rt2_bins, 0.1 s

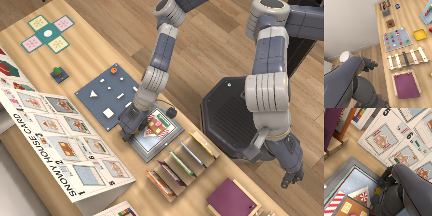R 640 -176 12, 0 0 -100, 100 -6 0, 13, tips 18 27 107, 18 66 108, 6 43 67, -10 41 59, -22 40 54. L 554 195 276, 19 -12 -98, 20 -97 16, 96, tips 15 12 123, 21 -106 124, 4 -106 125, -13 -107 122, -28 -104 102. Camera 812 142 922, -30 -32 -90, -68 73 -3

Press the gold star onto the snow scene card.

0 128 128 128 128 128 128 222 128 128 128 128 128 128 128 128 128 128 128 128 128 128 128 128 128 128 128 128 128 0 128 128 128 128 128 128 128 128 128 128 128 128 128 128 128
